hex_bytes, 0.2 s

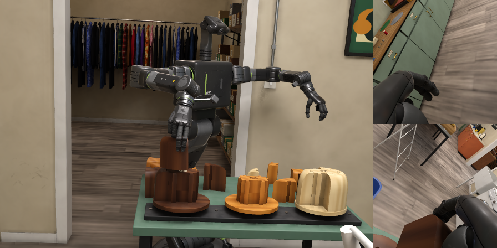R 1 354 1373, -10 99 -6, -8 -7 -99, 49, tips 15 13 124, 24 78 125, 7 77 126, -11 43 56, -22 42 50. L 703 362 2160, 1 100 1, -68 0 73, 61, tips 16 -9 124, 24 -85 126, 6 -85 125, -10 -40 66, -22 -39 60. Base. Camera 623, 1 20 98, 100 -5 0

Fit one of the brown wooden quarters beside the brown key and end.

7AD84E8627FB80381BA3F8008008008008008008008008008008008008008008008047FE7FF8008008005C9800800800800800800800800800800800800800800800800800800
